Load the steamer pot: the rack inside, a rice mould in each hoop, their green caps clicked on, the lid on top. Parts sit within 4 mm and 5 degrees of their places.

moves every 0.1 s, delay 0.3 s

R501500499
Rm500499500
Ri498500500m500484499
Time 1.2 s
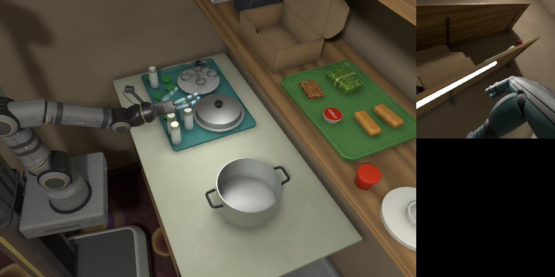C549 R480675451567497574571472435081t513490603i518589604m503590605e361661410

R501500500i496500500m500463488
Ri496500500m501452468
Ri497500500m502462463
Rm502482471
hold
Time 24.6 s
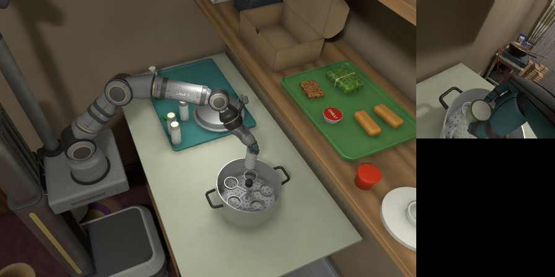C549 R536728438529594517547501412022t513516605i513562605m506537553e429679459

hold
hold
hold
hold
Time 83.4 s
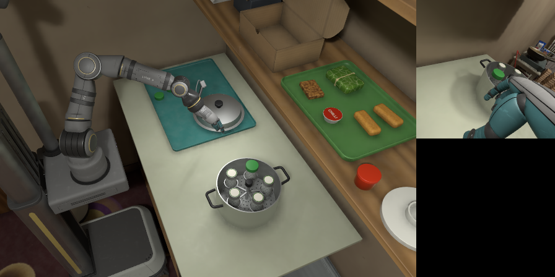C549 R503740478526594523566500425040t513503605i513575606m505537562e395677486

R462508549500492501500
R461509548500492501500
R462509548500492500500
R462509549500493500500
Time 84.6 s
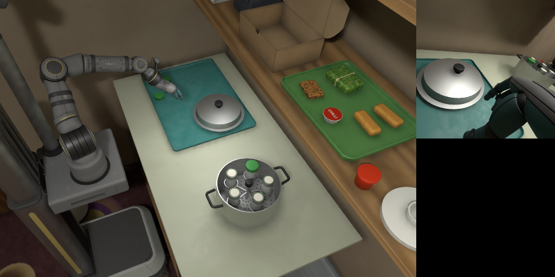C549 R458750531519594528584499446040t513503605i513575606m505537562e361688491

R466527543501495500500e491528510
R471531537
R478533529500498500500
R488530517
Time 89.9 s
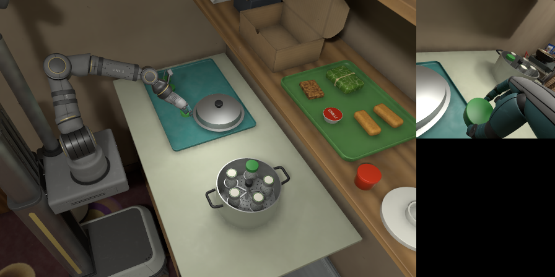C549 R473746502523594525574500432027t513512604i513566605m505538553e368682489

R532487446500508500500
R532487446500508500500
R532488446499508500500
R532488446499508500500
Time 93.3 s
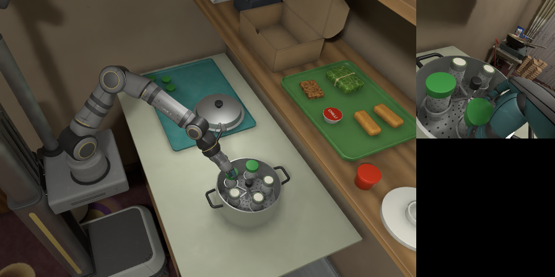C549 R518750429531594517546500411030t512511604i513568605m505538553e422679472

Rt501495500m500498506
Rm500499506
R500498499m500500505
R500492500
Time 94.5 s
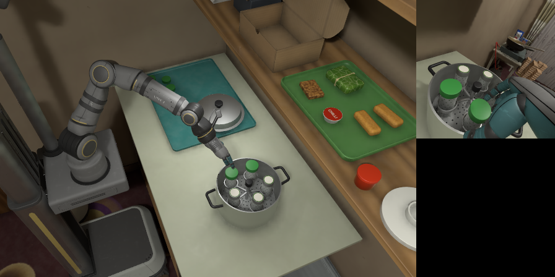C549 R513739438531593517548500413040t513504604i513575605m505536562e414676475

R474503558500492500500
R474505558501492500500
R474507557501491500500
R474508557501491501500
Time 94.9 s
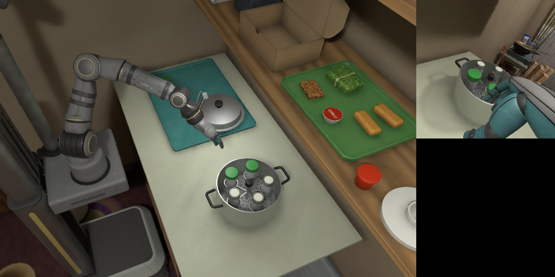C549 R503738459530593520556499417040t513504604i513575605m505536562e399674481

R475508557500491501500
R475508557500491500500
R475508557500490500500
R474508557501490500500
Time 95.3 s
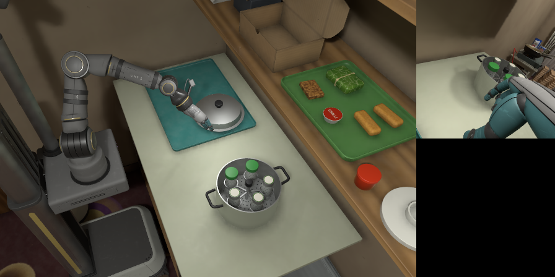C549 R493740480528593524565500424040t513504604i513575605m505536562e387676486

R474508557501490500500
R474509557501490500500
R475509557500490500500
R475510557500490500500
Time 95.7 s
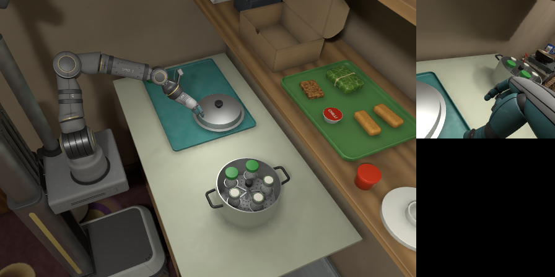C549 R484743499525593526572500431040t513504604i513575605m505536562e377679489

R475510557501490500500
R475511556501491500500
R475512556501491500500e490519511
R475513556501492500500
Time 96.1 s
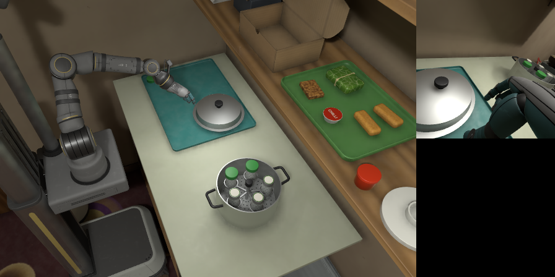C549 R473746522522593529581499442040t513504604i513575605m505536562e371684491

R475515556501492500500
R475517555501492500500
R476519554500493500500
R476523553500494500500
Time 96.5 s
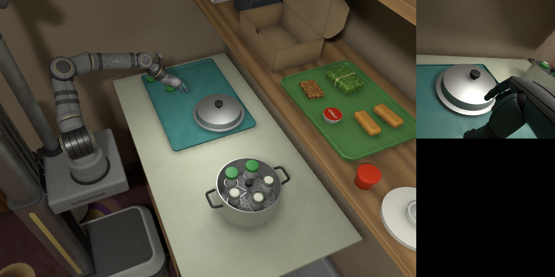C549 R464750541519593532586499450040t513504604i513575605m505536562e367690495

R477526551501495500500
R481531543501495500500
R485533533
R492530520
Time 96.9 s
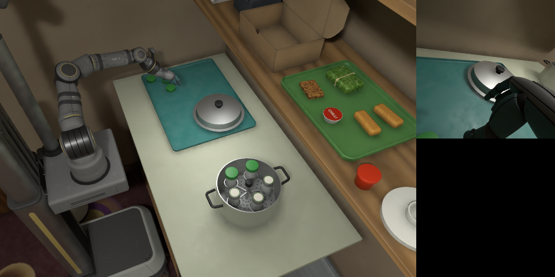C549 R453759563516593533591499458040t513504604i513575605m505536562e367699500

R496524510
R499514503
R500506500
hold
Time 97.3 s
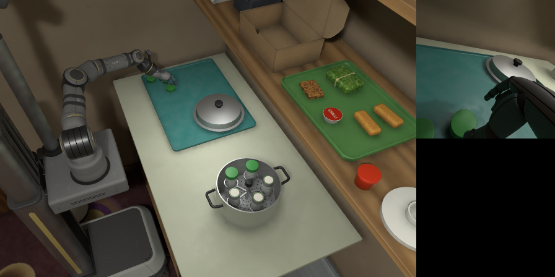C549 R448770575516593534592499461040t513504604i513575605m505536562e370710504

hold
hold
hold
hold
R501499499
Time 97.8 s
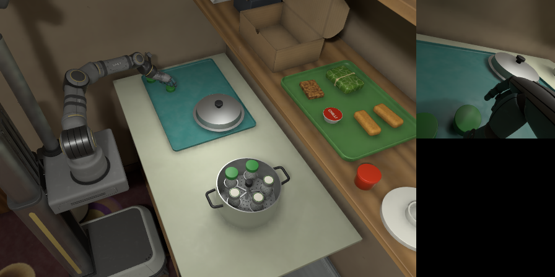C549 R447773575515592535592499461040t513504604i513575605m505536562e370712505

hold
R501499499
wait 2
R502505501500499501500
R502511504
R503517506500499501500
R504519507t500503500i500498500
R503515505t500505500i500496500
R502509503i500496500
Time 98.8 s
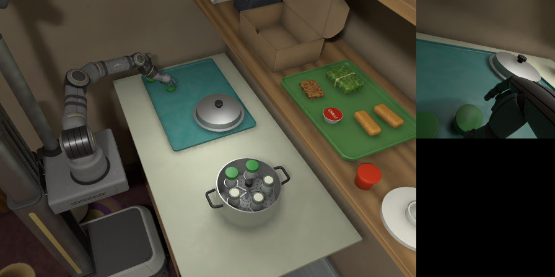C549 R448774575515593535592500462040t513504604i513575605m505536562e371713505

Rt500504500i500496500
Rt500504500i500496500
Rt500504500i500495500
Rt500504500i500495500
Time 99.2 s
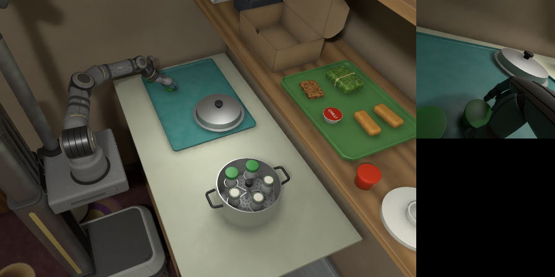C549 R448780578514593535593500462034t513507604i513572605m505536562e374717506

R501499499t500499500i500499500
Rt500505500i500495500m500500499
Rt501510499i501490499m500500497
R501498499t501515498i501487498
R501492498m500500497
R502484496t500515498i501486498m500500497
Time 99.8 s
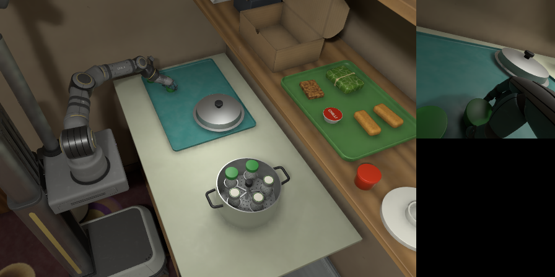C549 R449780578514593535593500462030t513510604i513567606m505536562e374717507

R507474489
R513467479500501500500m500500497
R521465467500502500500t501515498
R526467458500503500500e493471490
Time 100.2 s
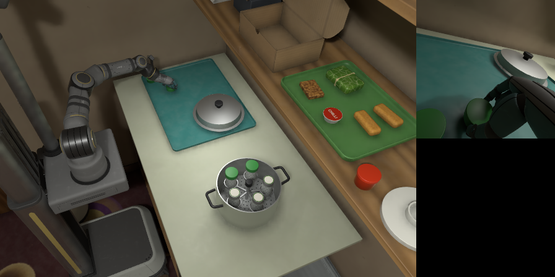C549 R449778577514593535593500462027t513512604i513566605m505537559e373715506

R530471452500504500500m500500498
R531474449500505500500
R533477447500505500500
R533480447499506500500i502485498m500501498
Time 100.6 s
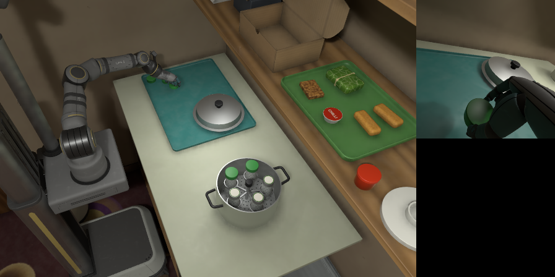C549 R456766567515593535592500461027t512512604i512566605m505537556e371705503

R533482447499506500500
R533483447499506500500
R534484446500506500500
R534485446500507500500
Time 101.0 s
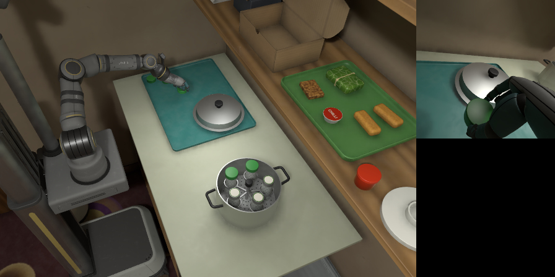C549 R467757549517592534589500455027t513512604i512566605m505537554e373695499

R534486447500507500500
R534486446500507500500
R534487446500507500500
R533488445500508500500
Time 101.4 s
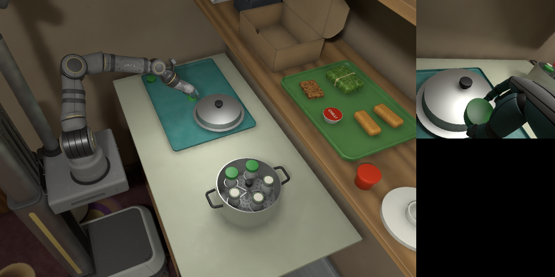C549 R478752532519593533586500449028t512512604i513566606m505538553e378687496

R533488446499508500500
R534488446500508500500
R534488446500508500500
R534489445500508500500
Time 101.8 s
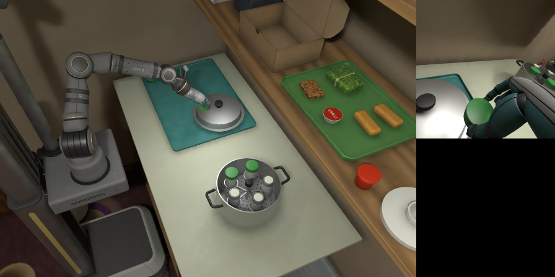C549 R493747511522593531581501441028t512512604i513566606m505538553e387682492

R534489446500507500500
R534489446500507499500
R534489446500507499500
R533489446500507499500
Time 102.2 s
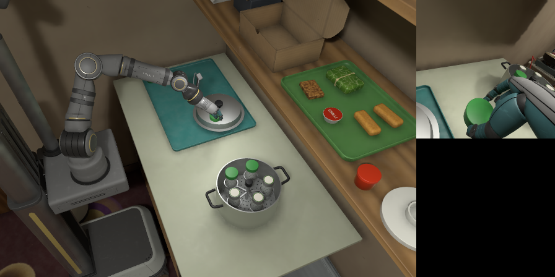C549 R505743491524593528574501433028t512512604i513566606m505538553e397679488

R533489446500507500500
R534489445500507500500
R534490445500507500500e536511481
R534492445500506500500e536514479
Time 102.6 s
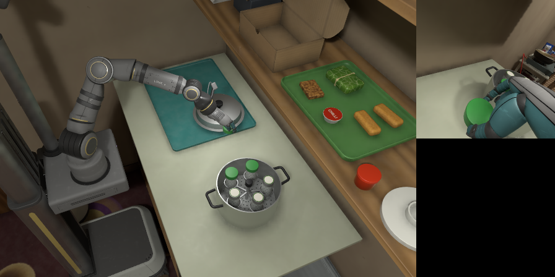C549 R518739472527593526568500427028t512512604i513566606m505538553e409679482

R534493446500505499500
R534495445500505499500
R534499445500505499500
R533503446500505500500
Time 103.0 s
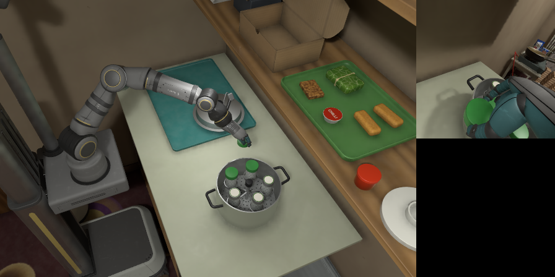C549 R531735452529593523561501421028t512512604i513566606m505538553e423682475

R530511452500504499500
R524517460500503499500
R516521474
R508520486
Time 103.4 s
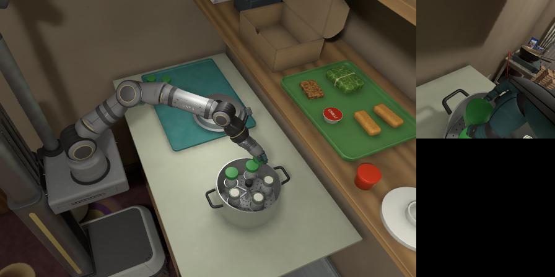C549 R544734433530593521557501417028t513512604i513566606m505538553e437690463

R503513496t503515498
hold
R500501500
R500500500
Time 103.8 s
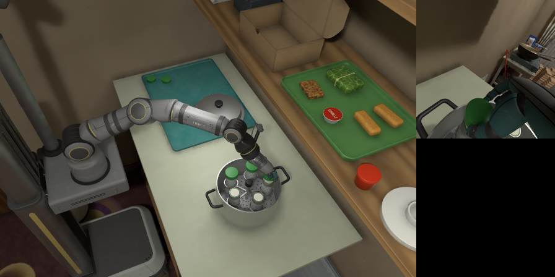C549 R551741421531593521554500416028t512512604i513566606m505538553e444699453

hold
Rt500515498
hold
hold
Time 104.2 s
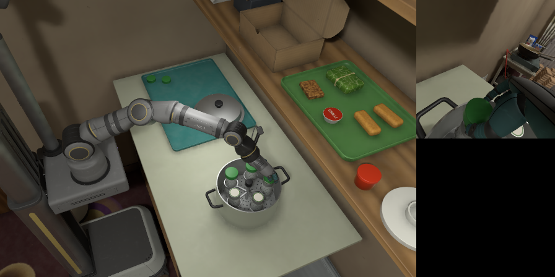C549 R551743421532593521554500416028t515512605i513566606m505538553e444699454

R499500501
hold
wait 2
R499505499500500501500
R499511499t499515498
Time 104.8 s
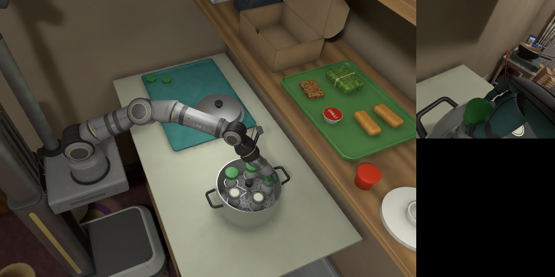C549 R551743421532593521554500416028t514512605i513566606m505538553e444699454

R499516499
R499517500t499511499i500489499
R500512500t500504500i500496500
R500506500t501500500i500501500
R500502499t501499500
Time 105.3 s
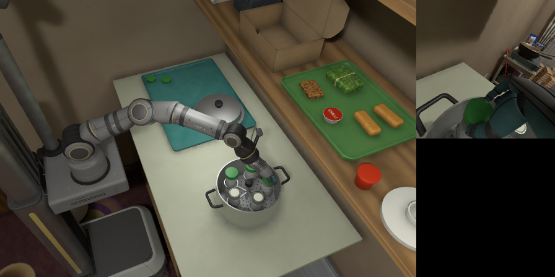C549 R550746421531593521554501416028t513512605i513566606m505538553e444700454

Rt501498500i500502500
Rt501498500i501502500
Rt500495500i500506500m500500501
Rt499494500i500507500m500499505
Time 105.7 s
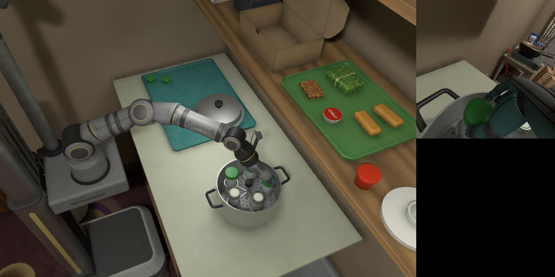C549 R550750421531593521554501416030t513511605i513568606m505538553e444700455

Ri500505500m500500505
R500498500m500500505
R500492501m500500505
R498483503
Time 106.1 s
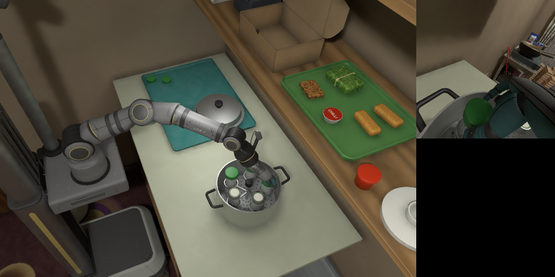C549 R550750421531593521554501416038t514505605i513574606m505537555e444700455

R493475511499499500500m500500503
R486470522499498500500m500500502
R478474537500497500500
R471480547500496500500
